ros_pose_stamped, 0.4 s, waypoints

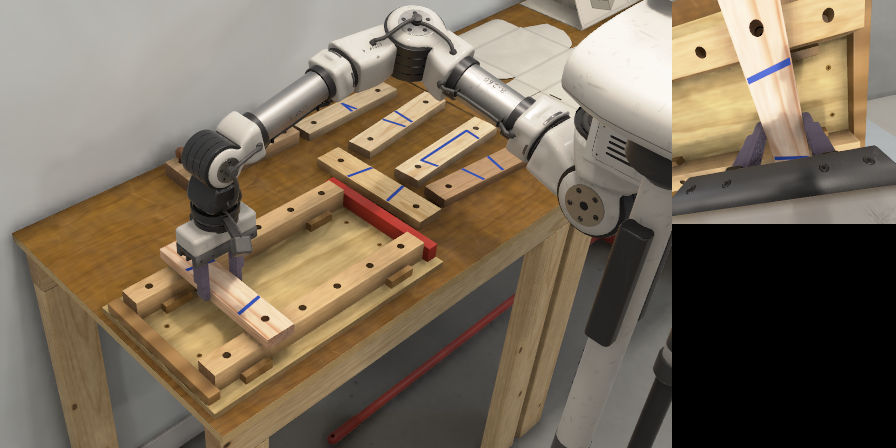R 618 382 72, -1 0 -100, 0 100 0, 49. Base. Camera -199 969 994, 55 -55 -63, -69 -72 4
pose: {position: {x: 0.6182, y: 0.3816, z: 0.0718}, orientation: {x: -0.001, y: -1.000, z: -0.001, w: 0.004}}
gripper: {position: 0.0492}
base: {forward: 0.0000, left: 0.0000, turn_left: 0.000}

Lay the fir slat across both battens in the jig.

pose: {position: {x: 0.6185, y: 0.3814, z: 0.0664}, orientation: {x: -0.001, y: -1.000, z: -0.002, w: 0.004}}
gripper: {position: 0.0622}
